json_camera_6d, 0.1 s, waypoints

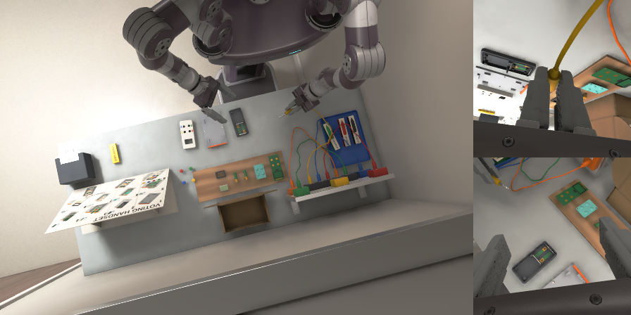R -35 -176 1127, 68 43 60, -30 90 -31, 94. L 217 -191 1285, -46 37 81, 53 84 -8, 12. Base. Camera 1396, 1 -9 -100
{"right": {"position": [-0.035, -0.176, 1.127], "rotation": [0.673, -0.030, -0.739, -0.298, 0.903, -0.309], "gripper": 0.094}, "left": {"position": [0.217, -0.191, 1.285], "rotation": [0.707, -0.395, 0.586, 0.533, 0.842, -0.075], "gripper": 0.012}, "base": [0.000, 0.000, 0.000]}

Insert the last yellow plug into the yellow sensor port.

{"right": {"position": [-0.034, -0.175, 1.126], "rotation": [0.675, -0.030, -0.738, -0.299, 0.903, -0.310], "gripper": 0.094}, "left": {"position": [0.228, -0.178, 1.263], "rotation": [0.623, -0.503, 0.599, 0.662, 0.746, -0.062], "gripper": 0.000}, "base": [0.000, 0.000, 0.000]}
